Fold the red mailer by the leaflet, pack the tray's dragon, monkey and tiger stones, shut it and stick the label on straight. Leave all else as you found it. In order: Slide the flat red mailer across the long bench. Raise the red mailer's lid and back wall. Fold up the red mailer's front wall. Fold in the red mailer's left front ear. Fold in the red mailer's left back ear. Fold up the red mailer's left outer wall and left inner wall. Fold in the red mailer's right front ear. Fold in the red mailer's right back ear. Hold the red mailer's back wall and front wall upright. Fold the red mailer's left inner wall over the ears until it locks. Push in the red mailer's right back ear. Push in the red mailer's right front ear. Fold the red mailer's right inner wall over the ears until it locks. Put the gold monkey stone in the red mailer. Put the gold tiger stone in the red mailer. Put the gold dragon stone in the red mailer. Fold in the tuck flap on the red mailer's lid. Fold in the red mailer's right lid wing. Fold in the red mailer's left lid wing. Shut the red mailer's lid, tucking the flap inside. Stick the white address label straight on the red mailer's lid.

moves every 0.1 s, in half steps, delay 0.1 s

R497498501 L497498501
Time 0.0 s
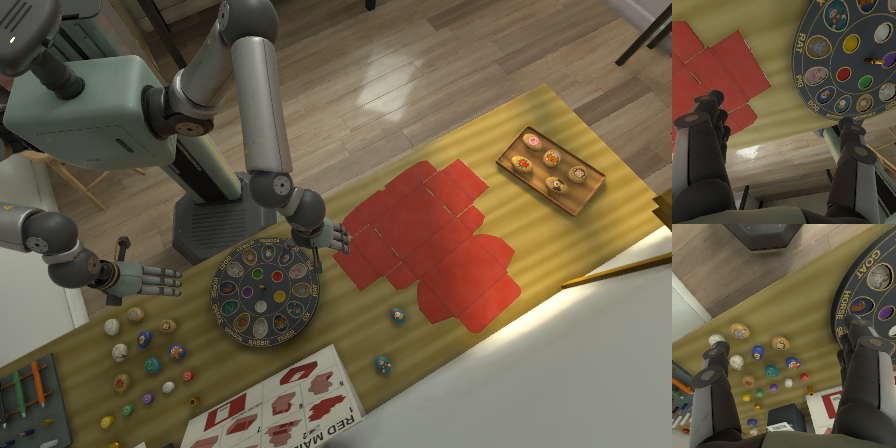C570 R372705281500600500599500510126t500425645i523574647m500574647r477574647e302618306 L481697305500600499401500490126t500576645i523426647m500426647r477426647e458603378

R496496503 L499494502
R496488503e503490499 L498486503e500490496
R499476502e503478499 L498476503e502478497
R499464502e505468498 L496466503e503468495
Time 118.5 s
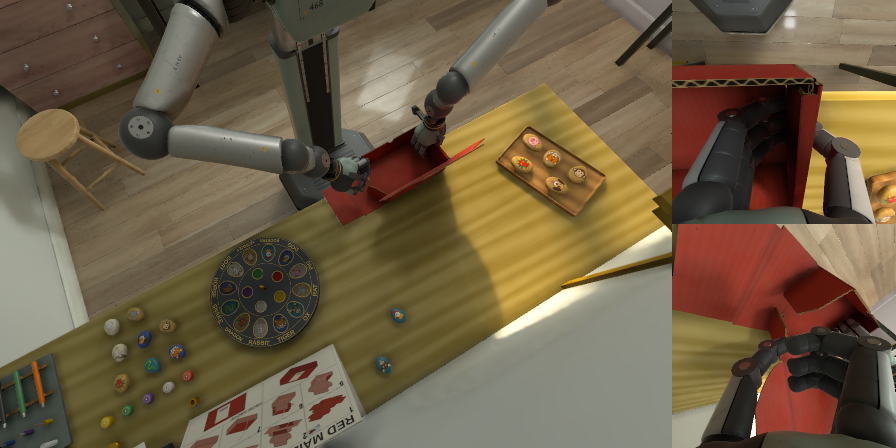C570 R510722357551584517522468592000t500500645i523511608m500511608r477511609e404635345 L566740399507600502589493544004t500519645i523496644m500498644r477500644e611627432

R535536499491486500500
R535514524499520506500
R535500547506550515500e536514493
R549494552500562516500e570516489
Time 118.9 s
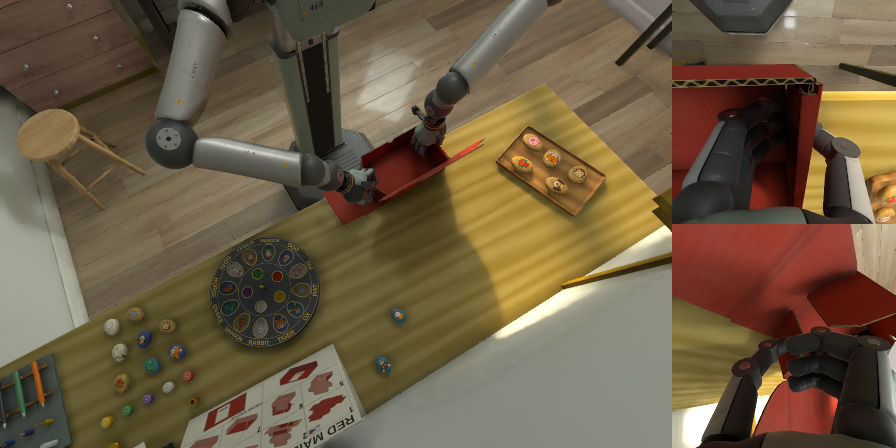C570 R517731357549585517513474596000t500500645i523511608m500511608r477511609e413640343 L566740399507600502589493544004t500519645i523496644m500498644r477500644e611627432

R568492542491564516500
R577494522486562513500
R577496506483558509500t500501500
R558498494489538503500
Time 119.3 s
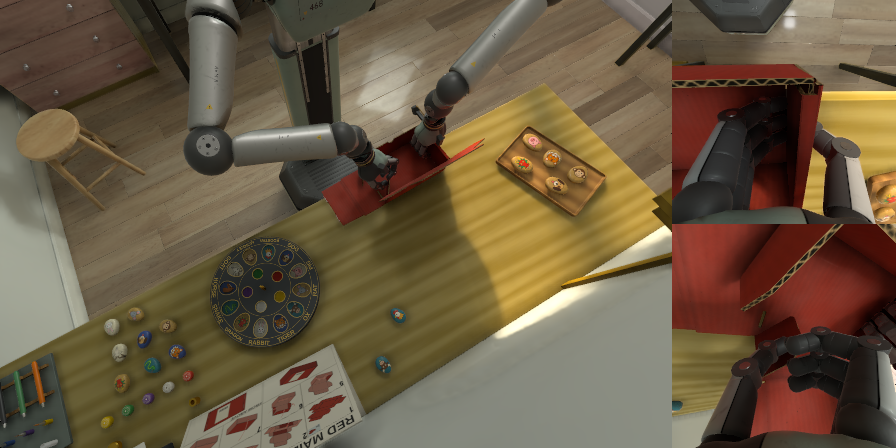C570 R530730364542590491557481580000t500499645i523511608m500511608r477511609e434644341 L566740399507600502589493544004t500519645i523496644m500498644r477500644e611627432

R533498491495516502500
R499496497500500500500
R475486509503488499500
R451462509506472497500
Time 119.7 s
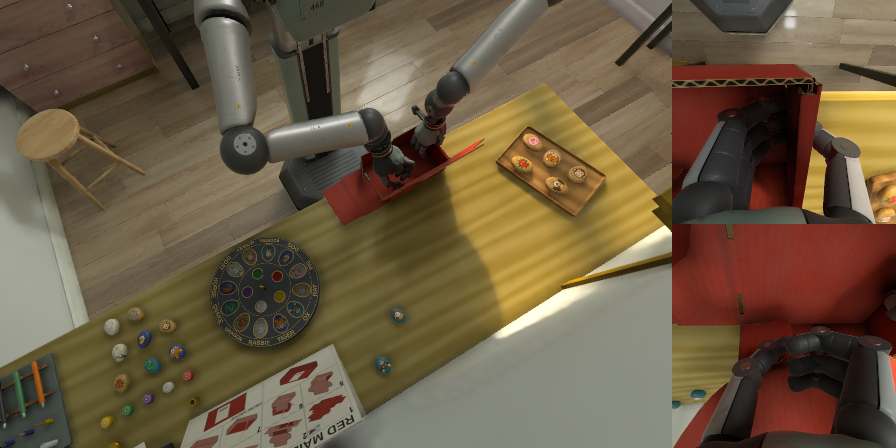C570 R537729363538590481570486570000t500500645i523511608m500511608r477511609e446646342 L566740399507600502589493544004t500519645i523496644m500498644r477500644e611627432

R441444504512462495500e399454485
R439454498522484498500e408460492
R439476494530518500500e423478503
R432500494536540506500
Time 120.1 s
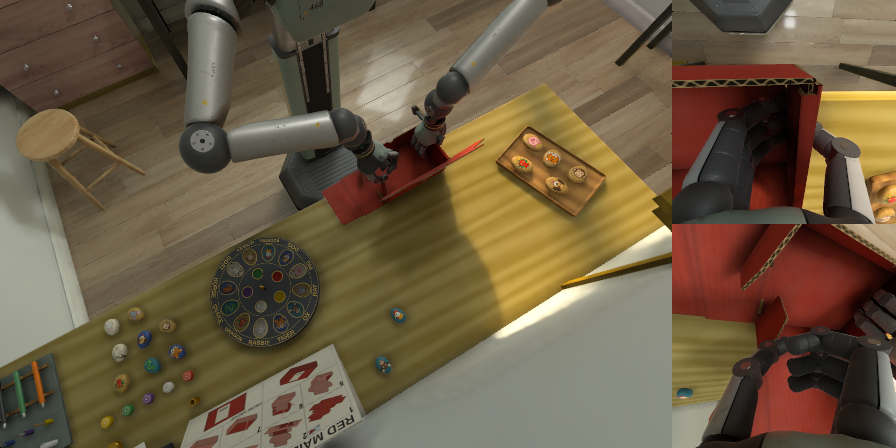C570 R524719364542591498558475577000t500500645i523511608m500511608r477511609e424638340 L566740399507600502589493544004t500519645i523496644m500498644r477500644e611627432

R423520498541550509500
R432530503538550510500
R453534510531542510500
R477538521526538510500
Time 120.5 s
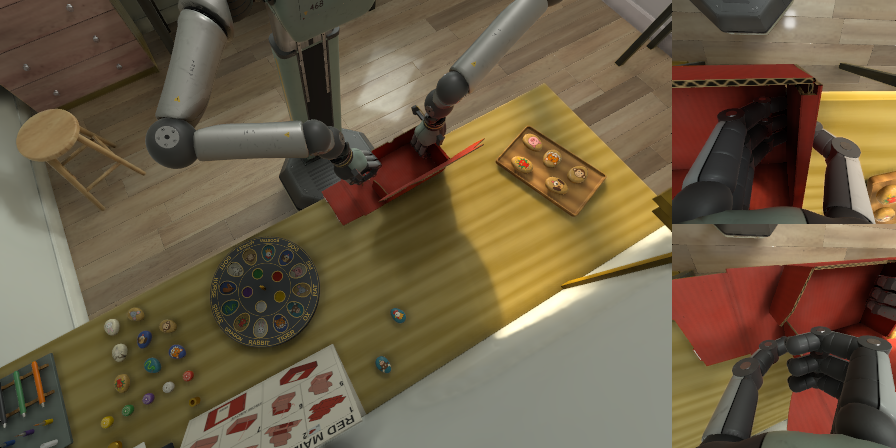C570 R510723364539592508580462547000t500500645i523511608m500511608r477511609e413639343 L566740399507600502589493544004t500519645i523496644m500498644r477500644e611627432

R496538528524532511500
R523524524516508509500
R547506519506482506500
R564496524503468506500
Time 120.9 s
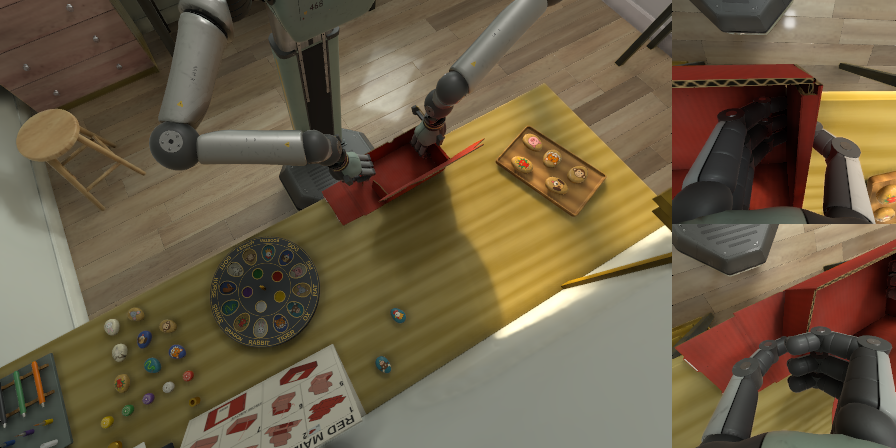C570 R508730369534592516589462524000t500500645i523511608m500511608r477511609e414644344 L566740399507600502589493544004t500519645i523496644m500498644r477500644e611627432

R569492536502466508500e614494484
R560492552504464509500
R543496563504466509500
R522500558503478506500
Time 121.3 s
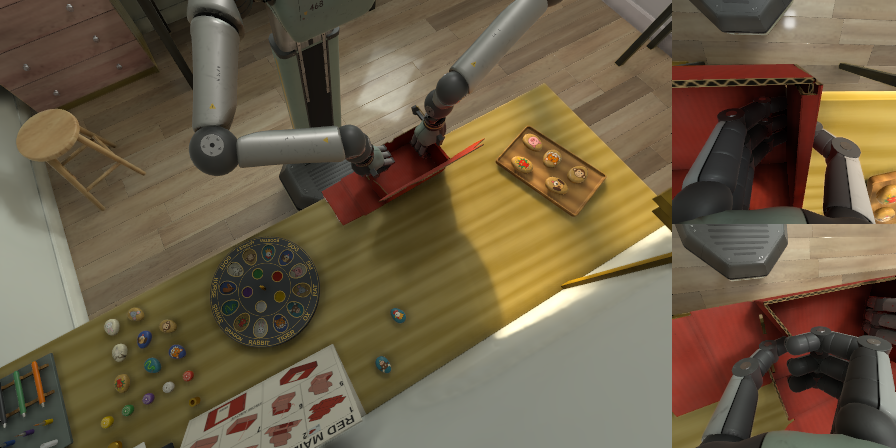C570 R521729377524593526583466545000t500500645i523511608m500511608r477511609e436643341 L566740399507600502589493544004t500519645i523496644m500498644r477500644e611627432

R507500541503490504500
R500498512
R498492483500502500500t500500499
R489468457497514496500
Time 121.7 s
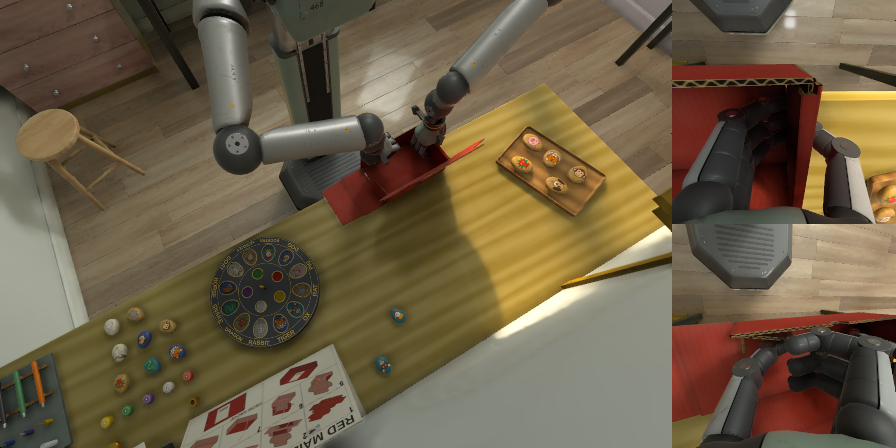C570 R524729385518594530578468553000t500500645i523511608m500511608r477511609e444644341 L566740399507600502590493544004t500519645i523496644m500498644r477500644e611627432

R482448446497522494500
R483454461496518495500
R490472481497510498500
R499486493
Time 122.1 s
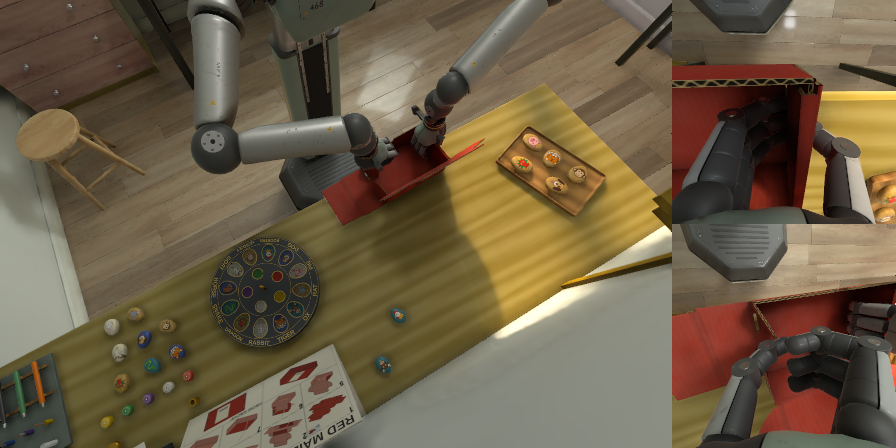C570 R521720376525594525583466544000t500500644i523511608m500511608r477511609e434639339 L566740399507600502589493544004t500519645i523496644m500498644r477500644e611627432

Rt500500501
hold
hold
hold
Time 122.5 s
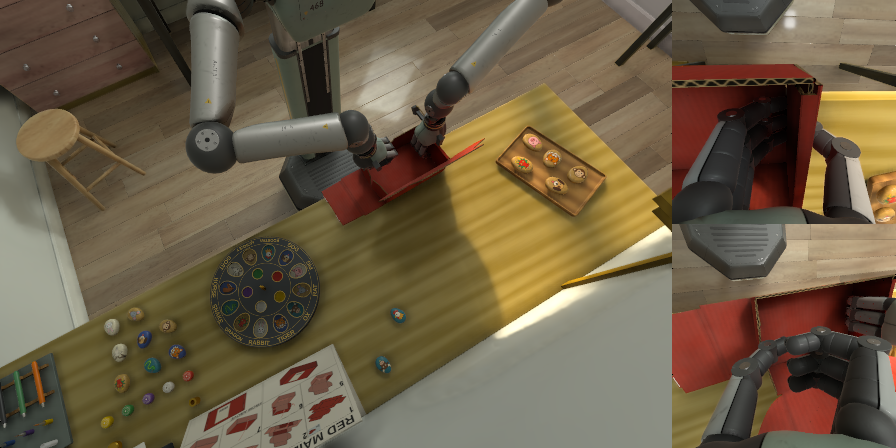C570 R521719375525594524584466543000t500500645i523511608m500511608r477511609e434639339 L566740399507600502589493544004t500519645i523496644m500498644r477500644e611627432

hold
R501502503
hold
hold
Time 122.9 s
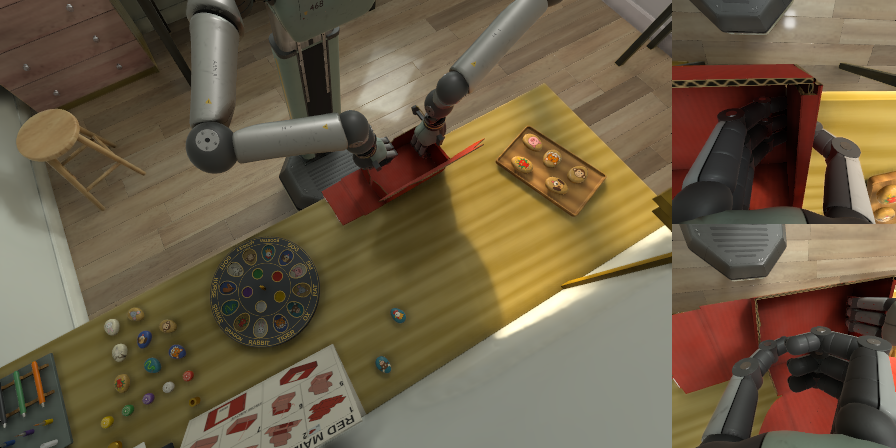C570 R520719375525594524584466543000t500500645i523511608m500511608r477511609e434639339 L566740399507600502589493544004t500519645i523496644m500498644r477500644e611627432

hold
R473498494500500496500
R445500488499500493500
R416514486500500491500e391496515
R400530486500498488500e374498528
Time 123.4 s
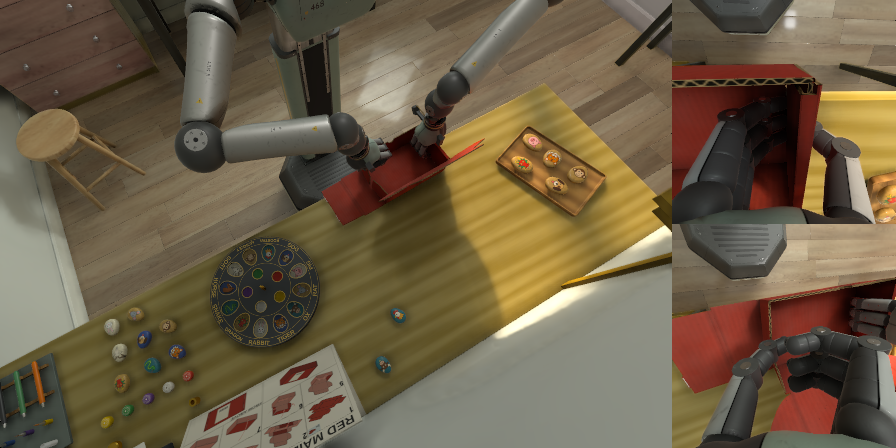C570 R515719374527593524583464543000t500500645i523511608m500511608r477511609e425639340 L566740399507600502590493544004t500519645i523496644m500498644r477500644e611627432

R388542488500498488500e361500544
R386546491500500488500e366496556
R395548494500500488500
R414550498500498488500
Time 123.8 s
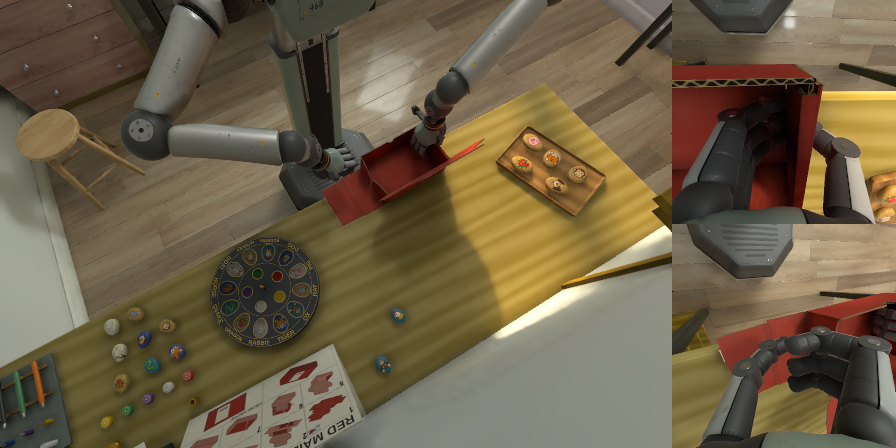C570 R488729371536590524579456544000t500500645i523511608m500511608r477511609e391638352 L566740399507600502589493544004t500519645i523496644m500498644r477500644e611628432

R442562505499498493500
R472572505499500497500
R502562488498500499500
R523544467
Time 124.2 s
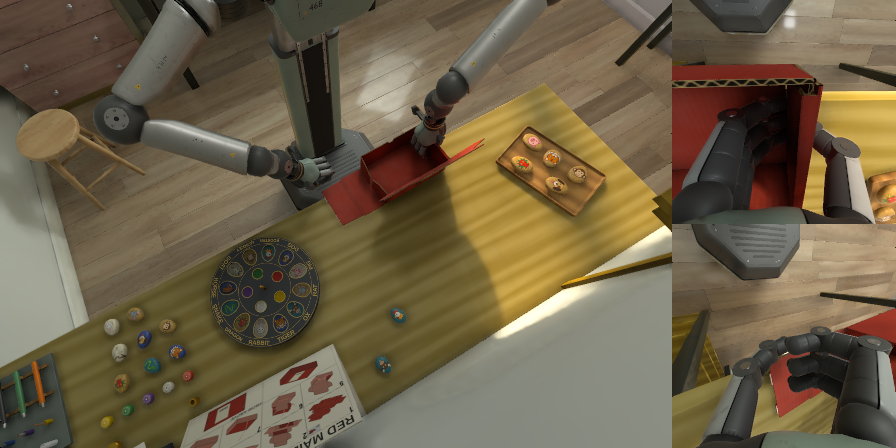C570 R478741372540588524576453545000t500500645i523511608m500511608r477511609e385640357 L566740399507600502589493544004t500519645i523496644m500498644r477500644e611628432

R528518458
R525494464
R516466479
R511442492500500500500
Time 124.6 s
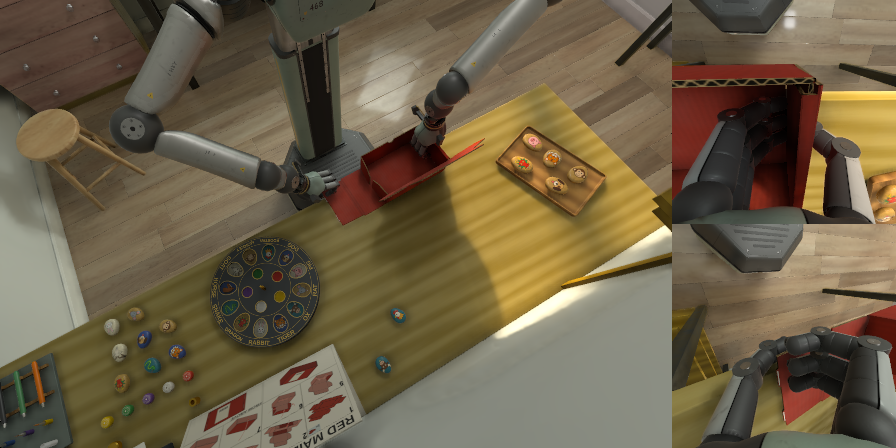C570 R482746364541588524576453545000t500500645i523511608m500511608r477511609e390643354 L566740399507600502590493544004t500519645i523496644m500498644r477500644e611627432

R515426502501500498500e491468495
R524418506503500495500e494466494
R535420511509500489500t500501499
R547424515512500482500t500501499
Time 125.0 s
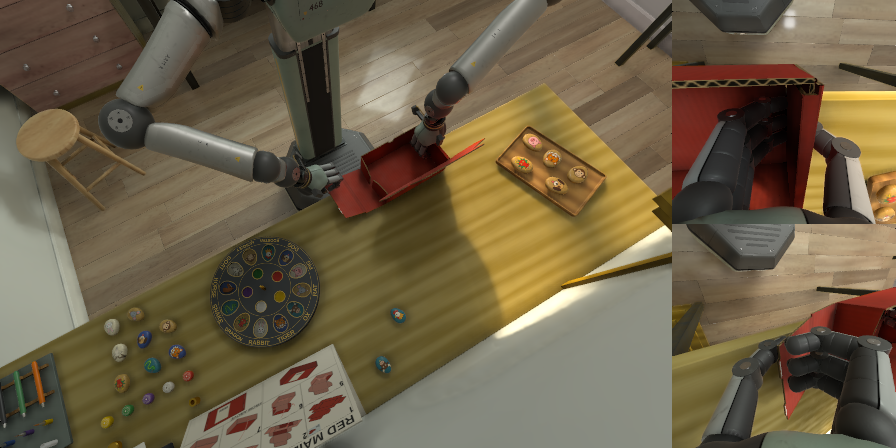C570 R485731363542587525575451545000t500499646i523511608m500511608r477511609e389637354 L566740399507600502589493544004t500519645i523496644m500498644r477500644e611627432

R558436523516500475500
R566448530517500470500
R574466532515500474500t500502499
R579478535511500481500
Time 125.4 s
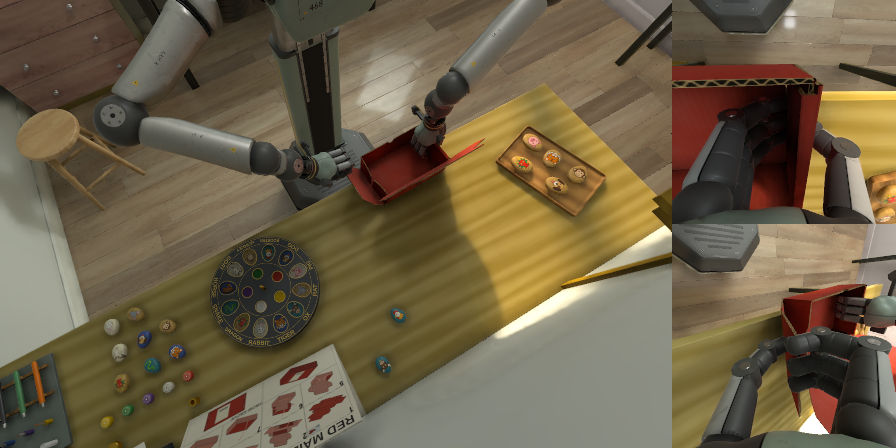C570 R497717368557575533565434538000t500499645i523511608m500511608r477511609e388636354 L566740399507600502589493544004t500519645i523496644m500498644r477500644e611627432

R583488540503500495500t500502499
R583498544496500507500e583522462
R572514540487500523500
R557526534481500533500
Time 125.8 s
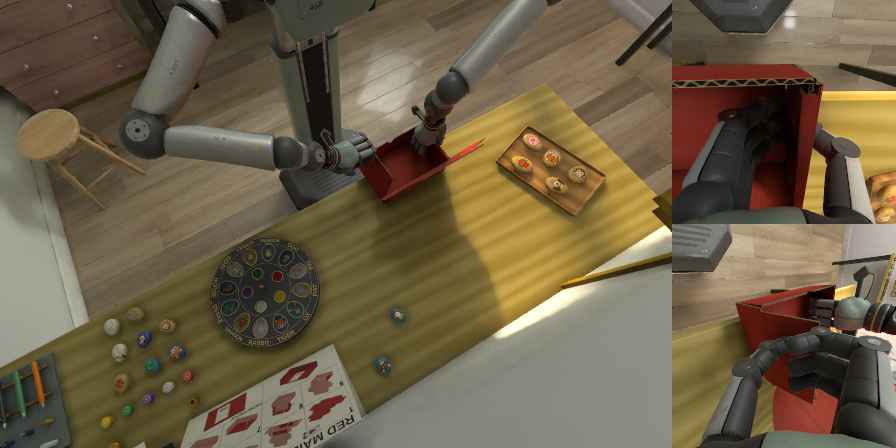C570 R516715377559573535563432537000t500500645i523511608m500511608r477511609e406642346 L566740399507600502589493544004t500519645i523496644m500498644r477500644e611628432

R539528524482500529500
R520522513487500520500
R502504501496500507500
R484486491505500491500t500499501
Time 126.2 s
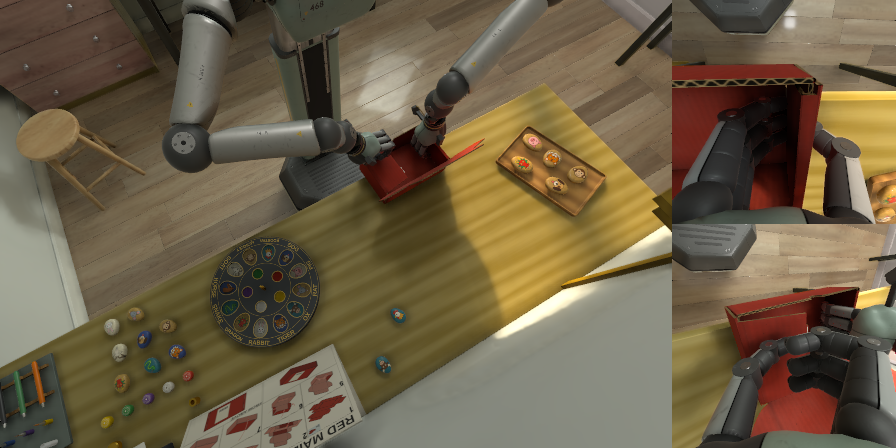C570 R523719381545585527573448543000t500502644i523511608m500511608r477511609e421643342 L566740399507600502590493544004t500519645i523496644m500498644r477500644e611628432

R457476474512500479500t500498501
R433472460517500473500t500497502
R415486448t500497502
R404506442501500498500t500497502
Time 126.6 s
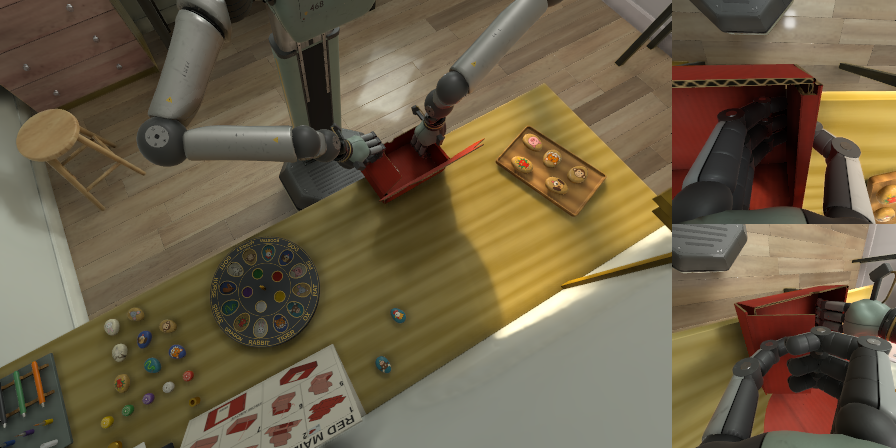C570 R512714374556575534565434538000t500501644i523511608m500511608r477511609e398639349 L566740399507600502589493544004t500519645i523496644m500498644r477500644e611628432

R404518442491500511500t500497501e436466528
R402518441488500521500t500499500e454462520
R407508441485500526500
R412498440484500528500t500501499
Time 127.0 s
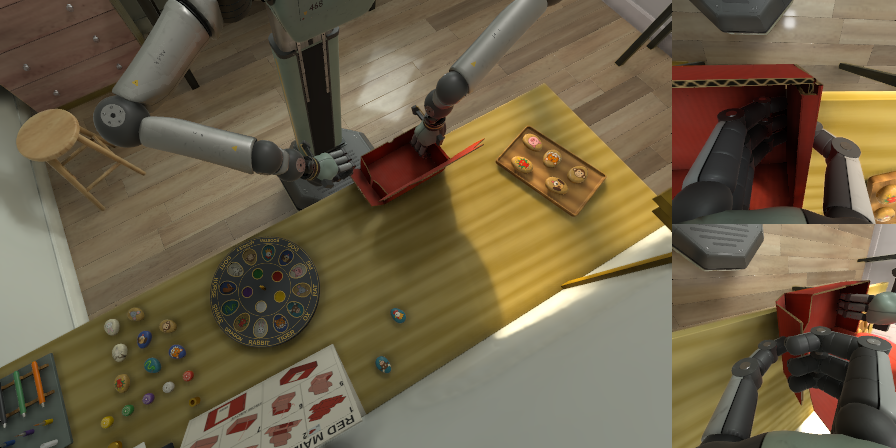C570 R493717363551581530570441541000t500499646i523511608m500511608r477511609e388633353 L566740399507600502589493544004t500519645i523496644m500498644r477500644e611627432

R437484437486500524500
R464472437488500521500
R487478458492500514500
R497490480495500509500
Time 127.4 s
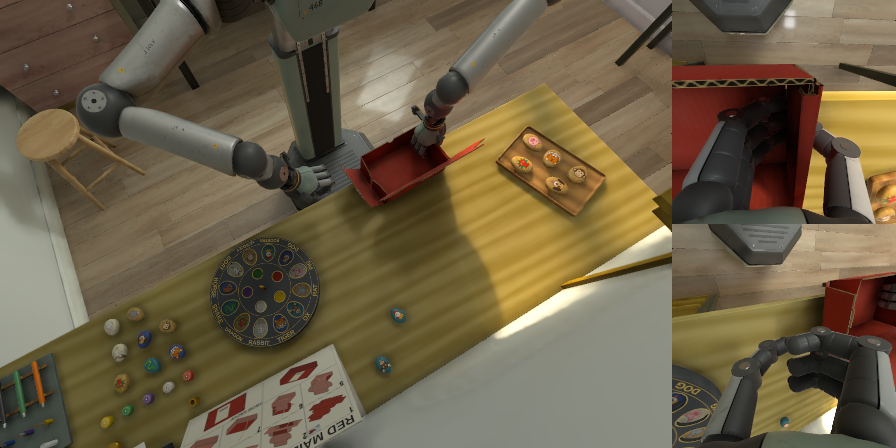C570 R478714349536591521579458546000t500500645i523511608m500511608r477511609e385628354 L566740399507600502589493544004t500519645i523496644m500498644r477500644e611627432

hold
hold
hold
hold
hold
